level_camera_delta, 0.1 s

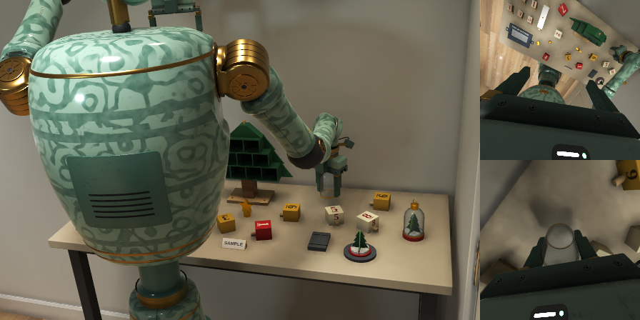R 211 783 1516, 0 100 1, 70 1 -71, 54. L -194 275 1496, 0 100 0, 100 0 -5, 110. Base. Camera 1633, -3 40 92, 100 8 0

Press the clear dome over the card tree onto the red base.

R501458489500490500495 L500500500 B500500500
